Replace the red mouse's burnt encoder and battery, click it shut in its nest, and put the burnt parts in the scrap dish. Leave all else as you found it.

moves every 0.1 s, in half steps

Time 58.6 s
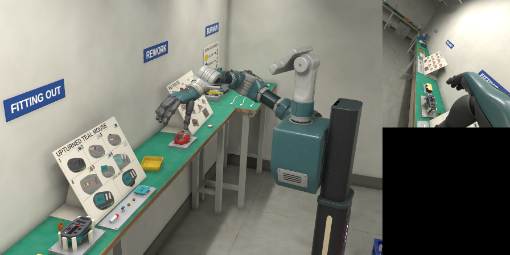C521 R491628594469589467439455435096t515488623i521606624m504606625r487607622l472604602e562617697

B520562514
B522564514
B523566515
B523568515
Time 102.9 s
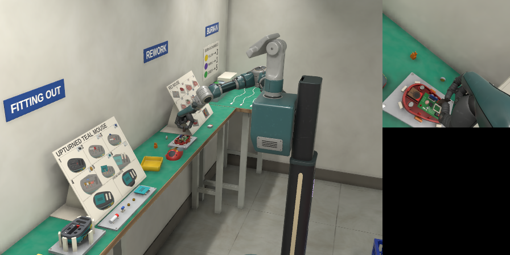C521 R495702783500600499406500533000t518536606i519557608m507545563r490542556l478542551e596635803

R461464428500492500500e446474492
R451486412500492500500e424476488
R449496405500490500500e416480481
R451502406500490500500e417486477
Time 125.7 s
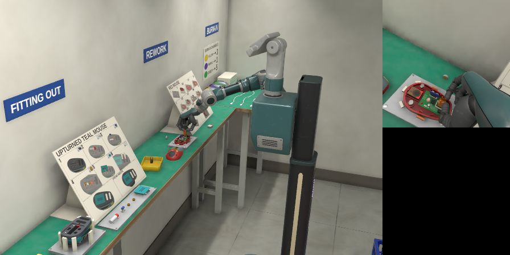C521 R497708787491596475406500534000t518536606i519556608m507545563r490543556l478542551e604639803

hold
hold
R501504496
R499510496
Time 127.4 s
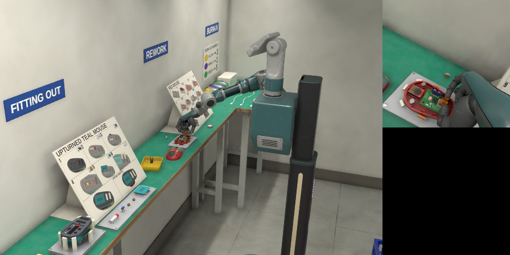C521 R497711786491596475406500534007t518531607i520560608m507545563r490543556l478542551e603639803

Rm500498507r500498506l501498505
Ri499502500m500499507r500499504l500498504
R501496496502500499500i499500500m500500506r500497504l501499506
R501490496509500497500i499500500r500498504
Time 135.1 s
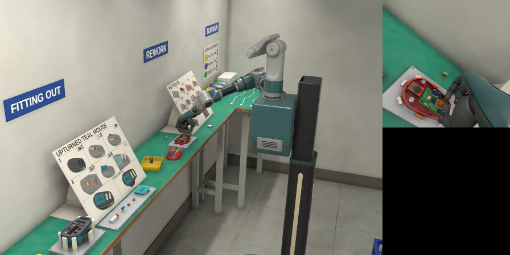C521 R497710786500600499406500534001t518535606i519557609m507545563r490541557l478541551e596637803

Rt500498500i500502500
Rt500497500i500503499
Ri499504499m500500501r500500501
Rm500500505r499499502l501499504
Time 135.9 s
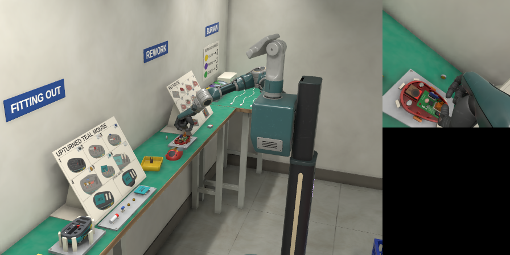C521 R495706787500600499406501534006t517532606i518562608m506543571r490540562l478539556e595635803

R431466513m500500502r500500502e444474492
R413486518m500500502r500500502l501500502e419480486
R407500518r500500502e418488482
R427522514r500500502l500500502
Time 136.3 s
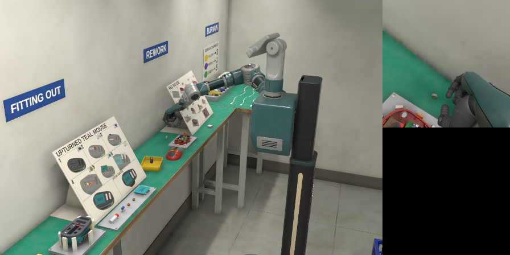C521 R478702791500600499406501534006t517532607i518562608m506543574r490540565l479539558e580631800

R458544506
R487544500l500500501
R501524498
hold
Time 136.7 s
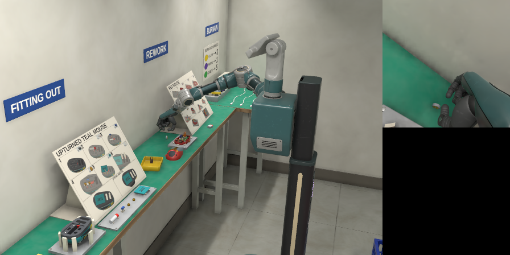C521 R472710792500600499406500534005t517532607i518562608m506543574r490540566l479539559e573634798

hold
R501500498
R501506498499496502500
R502516499499486502500
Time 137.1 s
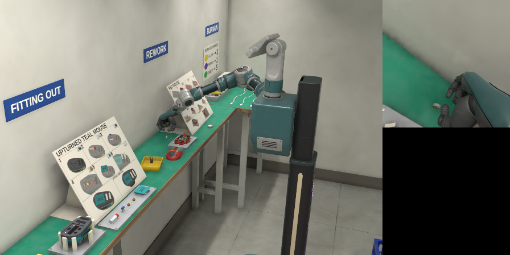C521 R472710792499600499406500533005t517532607i518562608m506543574r490540566l479539559e573635798

R502524499500484500500
R502530499500490500500
R501530498500496500500
R501522496
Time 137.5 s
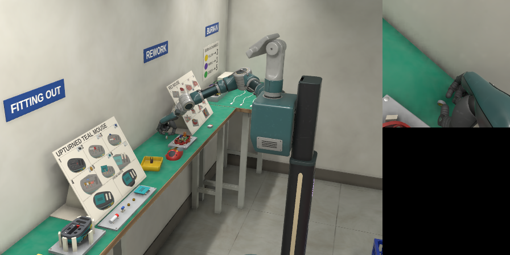C521 R472717792499600499403500525005t517532607i518562608m506543574r490540566l479539559e573638798

R501512496
hold
R501500498
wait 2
Rt500505500i501495500
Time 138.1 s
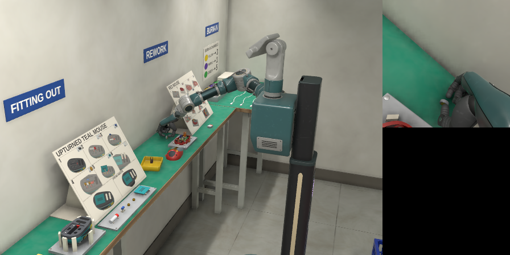C521 R472718792499600499403500525005t517532607i518562608m506543574r490540566l479539559e572638798

hold
Ri500495500
Ri500495500
Ri500495500
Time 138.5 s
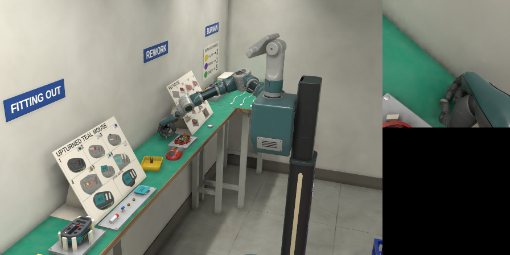C521 R472718792499600499403500525000t517537607i518556608m506543574r490540566l479539559e572638798

Rt500497499i500500499
Rt500500498i500499498m500500499r500500498l500500499
Rt501502498i501498498m500500497r500500497l501500497
Rt501503499i501496499r500500497
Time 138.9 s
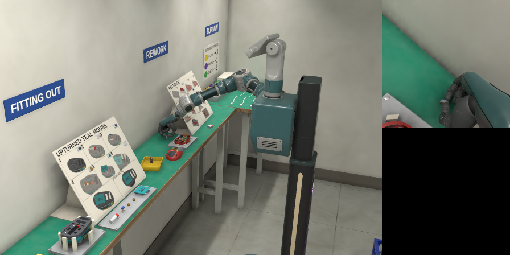C521 R472718792499600499403500525000t518536605i519555607m506543573r490540565l479539558e572638798

Rm500500497r500500497l501501497
R502492499t500503499m500500497r500500497e498494499
R502482499i500497499m500500497r500500497l500500498e498490499
R501464496t500504499m500500497r500500497l500500498e504486501
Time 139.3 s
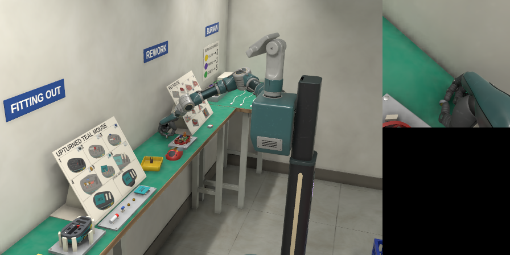C521 R472717792499600499403500525000t518536606i519554607m506543569r490540561l479540555e573637798

R503446497m500500497l500500498e514478502
R502446499i500496498m500500497r500501498l500501498
R502472499
hold
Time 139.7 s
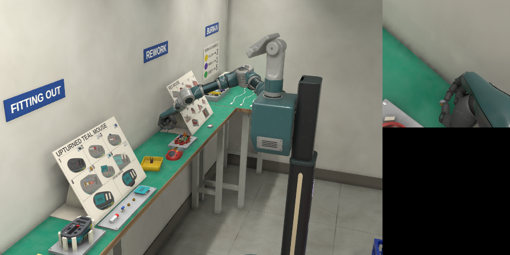C521 R473708792499600499403499525000t518536606i519554608m506543565r490541558l479541553e575633799

Ri501496498m500501499r500501499
hold
R506482495
R512452495501506502500
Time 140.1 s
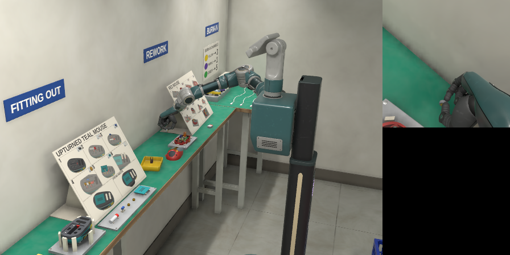C521 R473708792499600499403500525000t518536606i519554608m506544564r490541558l479541552e575633799

R532442491501510502500
R563460483501510502500
R585484480501510502500
R592498477501510502500e580512513
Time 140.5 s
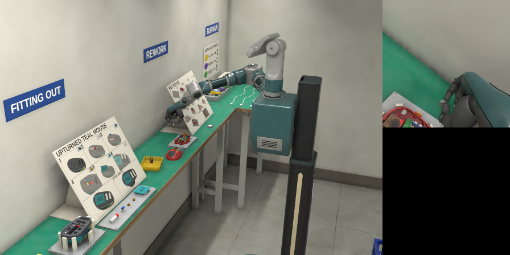C521 R485699789497600500405497532000t518536606i519554608m506544564r490541558l479541552e588632802

R577514479e562514508
R551532484500504500500e534518504
R526534491e515512500
Re506504500
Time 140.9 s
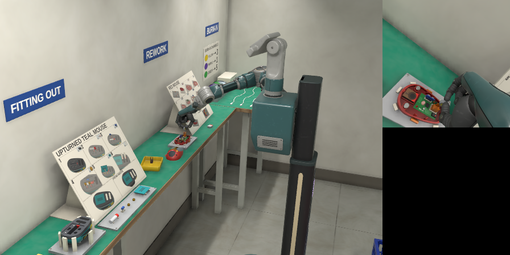C521 R496704786496600500407496536000t518536606i519554608m506544564r490541558l479541552e597635803

hold
R501498496
hold
R501504498
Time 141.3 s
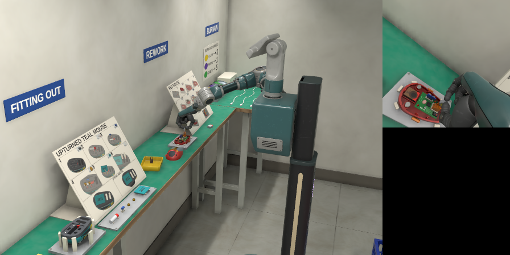C521 R496704786496600500407497536000t518536606i519554608m506544564r490541558l479541552e598635803

R502510499500502500500
R502514499
R502514499
R501512498502500501500
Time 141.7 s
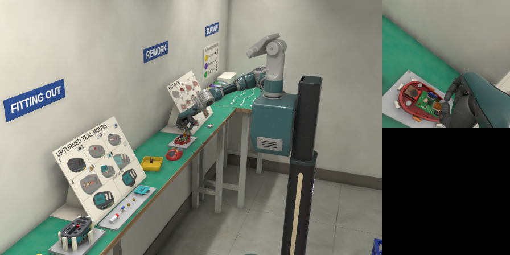C521 R497707786497600500407497537000t518536606i519554608m506544564r490541558l479541552e597636803

R501512498
R501508496
hold
hold
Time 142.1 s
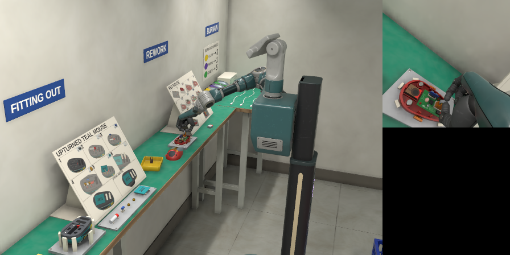C521 R497708786496600501407496537000t518536606i519554608m506544564r490541558l479541552e597636803

R501502498t500503499i500497498r500501500
Rt500501500i500499500
Rt500499500i500501500r500499500
Rr500499500
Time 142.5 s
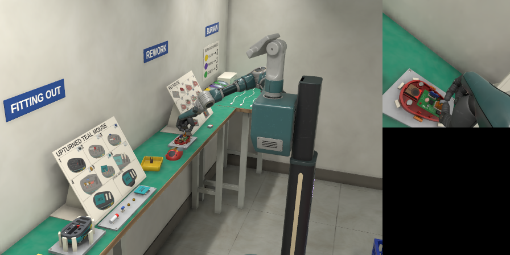C521 R497709786496600501407496537000t517536606i519554608m506544564r490542558l479541552e596636803

Rt500498500i500502500
Rt500497500i500503500
Rt500494501i499508500m500500502r500500501l500500501
Rt500491501i499511500m500499505r500500502l501498503
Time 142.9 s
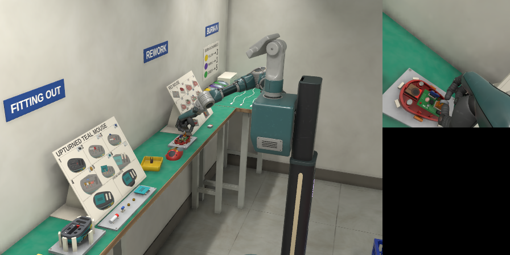C521 R497709786496600501407496537004t517532606i519558608m506544565r490541558l478541552e596636803

Rt500494500i499508500m500499507r499501504l500499505
Rt500498500i499504500m500500506r499500504l500499504
R501496498m500500504r500500504l500500503
R501484498t500501500m500500503r500500502
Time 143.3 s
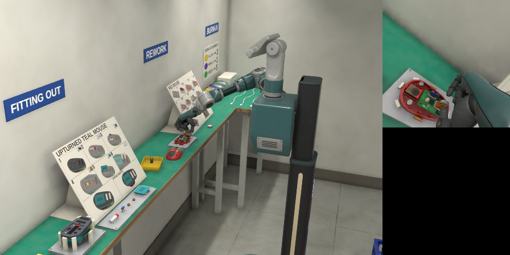C521 R497709786496600501407496537013t517527607i517566608m506544572r490541563l478539558e596636803

R500472494498500499500r500500502l500500502
R494466477497496495500
R488468455498494493500
R478488427r500499501
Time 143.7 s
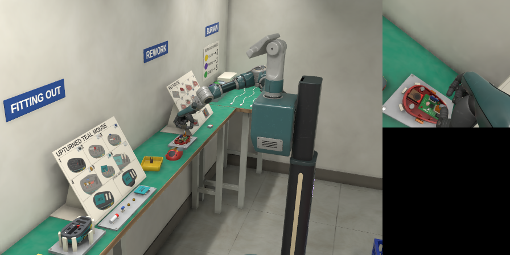C521 R495703782499600499406499535013t517527607i517567608m506543574r490541565l478539559e594634802

R474512413l501500500e432488490
R480540435r500499501
R491554466
R501552490498500499500
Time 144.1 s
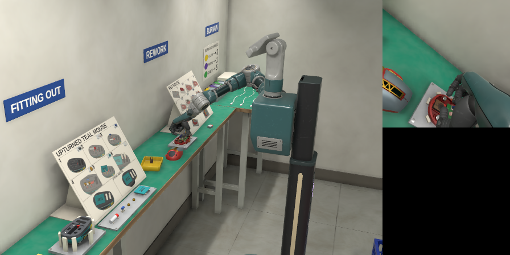C521 R491710769500600499406500534013t517527607i517567608m506543574r490540566l479539559e583634801

R503536497
R501526498
R501520496
R501512498
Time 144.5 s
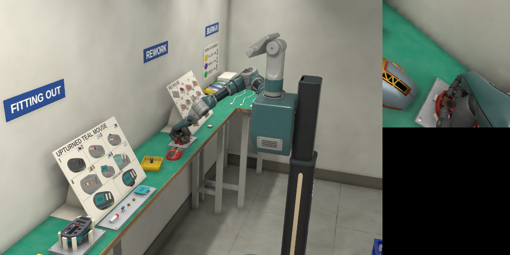C521 R491716769500600498406501534013t517527607i517566608m506543574r490540566l479539559e581637801

hold
hold
Rt500503500i500498501
Rt500505500i500496501
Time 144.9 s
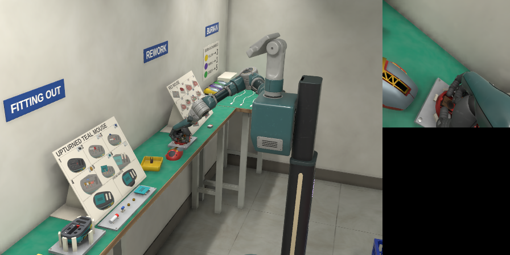C521 R491716769500600499406500534012t517527607i517566607m506543574r490540566l479539559e581637801

hold
Rt500501500i501495501
Rt500497500i501495500
Rt500504498i501494497m500500499r500500499l500500499
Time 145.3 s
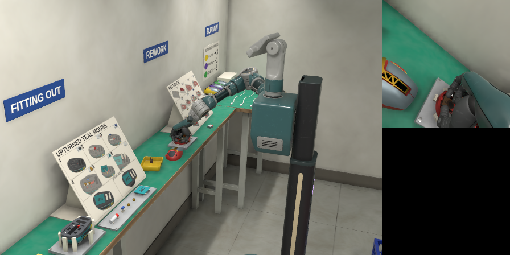C521 R491716769500600498406500534008t518530606i518562609m506543574r490540566l479539559e581637801

Rt501512495i502489493m500500497r500500497l500500497
Rt502518492i503485490
Rm500500497r500500497l501501497
Rt502519491i503482489m500500497r500500497
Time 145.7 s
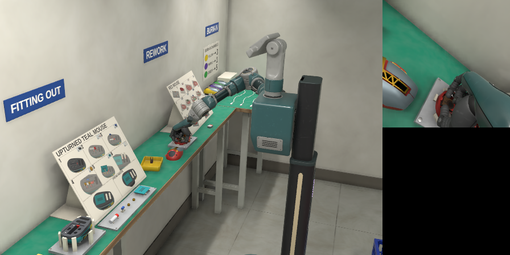C521 R491717769500600498406500534007t518531606i518562608m506543571r490540563l479539556e581637801

Rm500500497l501501498
Rm500500497r500500497l500500498
hold
Rm500500497r500501497l500500498
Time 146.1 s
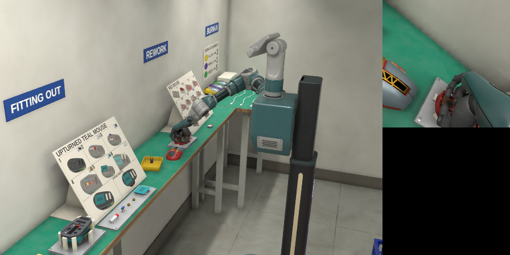C521 R491716769500600499406501535006t519531606i520562608m507543567r490540559l479540554e581637801

hold
R501502496m500500497r500501498l500501498
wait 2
Rm500501499r500501499l500501499
R501500496
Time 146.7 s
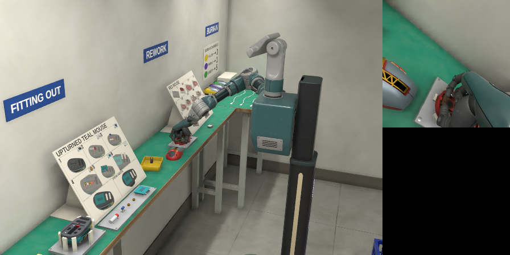C521 R491716769500600498406501535006t519532606i520562608m507544563r490541556l478542551e581637801

hold
Rm500501500r499502500
hold
hold
hold
hold
R502498494
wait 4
R501496496
R501492496
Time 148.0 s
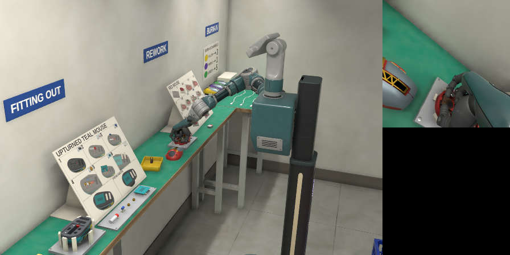C521 R491716769500600498406501535007t519532607i520562609m506545563r490543556l478542551e581637801

R501490496
R499488496
R501480496
R501470496t502518489i501481488e506484500
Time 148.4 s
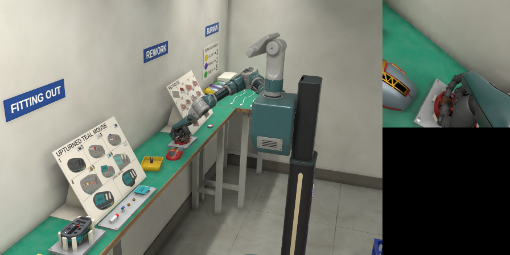C521 R491714769500600499406501534006t518532607i521562609m506545563r490543556l478542551e582636801

R497444491500496500500e505470497
R488424476500488500500
R475436445500470500500
R462464418502454501500
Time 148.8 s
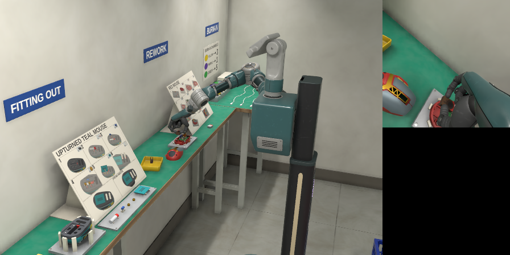C521 R488701763500600498403500524007t518532607i519562609m506545563r490543556l478542551e581630800

R452486402502448501500
R453496398500446500500e431484473
R453498398498446499500e428486468
R452498400500446500500e425492463
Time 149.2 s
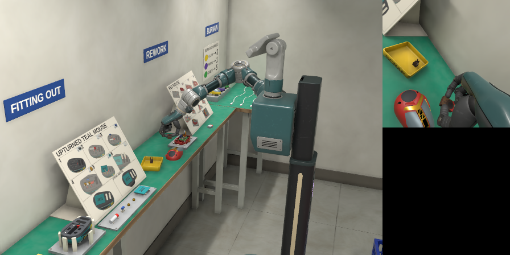C521 R478700742501600499401500484007t518532607i519562609m506545563r490543556l478542551e566627794

R453502398499444502500e425500459
R455502399499444502500
R455504399500446500500
R457508400500446500500
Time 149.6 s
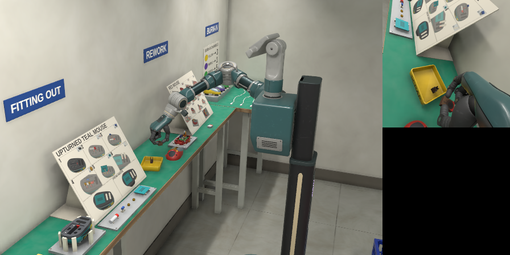C521 R468700721501600500416500446007t518532607i519562609m506545563r490543556l478542551e549628784

R465514408498450501500
R473518423498458501500
R486512454499474502500
R497504482e487508488
